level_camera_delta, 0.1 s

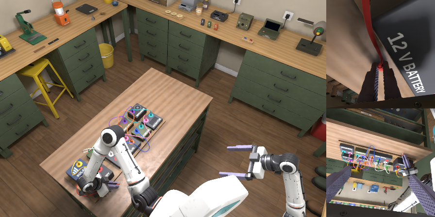R 302 945 465, -72 61 33, -41 0 -91, 128. L -261 1306 485, 40 87 29, -59 0 81, 11. Base. Camera 1325, 1 77 63, 100 -1 0

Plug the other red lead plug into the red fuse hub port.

L500486502500500501489
